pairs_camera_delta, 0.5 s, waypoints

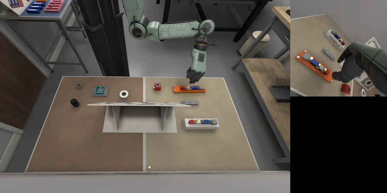R 271 -114 780, -22 49 84, 2 87 -50, 24, tips 19 26 149, 20 86 150, 8 53 90, -14 49 80. Base. Camera 741, 2 -50 -86

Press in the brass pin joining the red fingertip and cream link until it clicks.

position x=+0 y=-5 z=-30 rotation rx=-0.1 ry=-0.2 rz=+0.2 grip=+1 thumb thumb_x=+0 thumb_y=-1 thumb_z=+0 index index_x=+0 index_y=+0 index_z=+0 middle middle_x=+0 middle_y=+0 middle_z=+0 ring ring_x=+0 ring_y=+0 ring_z=-1 | base forward=+0 left=+0 turn_left=+0.0
